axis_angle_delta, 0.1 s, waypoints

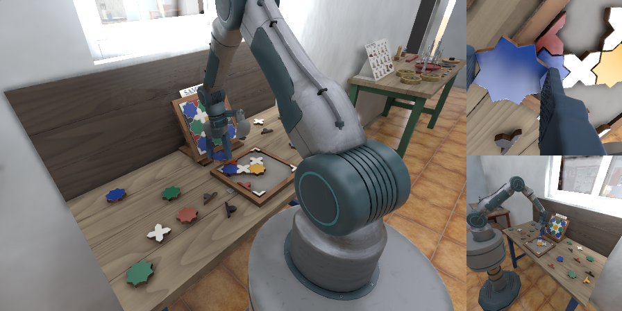R 586 -7 78, -14 -13 -98, -68 -71 19, 65. Base. Camera -172 272 611, 78 -31 -55, -40 -92 -4

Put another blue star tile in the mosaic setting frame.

position: -0.1 -5.4 0.0; rotation: -0.42 0.07 -0.90 1.7; gripper: 5.5
base: 0.0 0.1 0.0
